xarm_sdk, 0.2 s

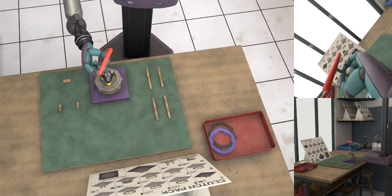R 507 -103 1026, 45 89 2, 89 -45 -3, 0, tips 18 35 106, 19 54 108, 6 45 62, -10 43 56, -22 42 51. Base. Camera 1056 -9 1949, -42 4 -90, 0 100 4
arm.set_servo_cartesian([507.1, -103.1, 1025.5, -62.0, -87.9, -54.5])
arm.set_gripper_position(0)
arm.move_thumb(17.9, 35.0, 106.1)
arm.move_index(18.9, 54.2, 108.3)
arm.move_middle(6.4, 45.2, 62.2)
arm.move_ring(-10.0, 43.2, 55.8)
arm.move_little(-21.7, 41.6, 51.2)
base.move(0.0, 0.0, 0.0)

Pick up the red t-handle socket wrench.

arm.set_servo_cartesian([508.4, -104.3, 1025.7, -61.9, -87.9, -63.5])
arm.set_gripper_position(4)
arm.move_thumb(18.1, 39.3, 103.6)
arm.move_index(19.8, 49.0, 105.4)
arm.move_middle(6.4, 44.5, 63.0)
arm.move_ring(-10.2, 43.5, 55.5)
arm.move_little(-21.1, 40.8, 51.4)
base.move(0.0, 0.1, 0.0)
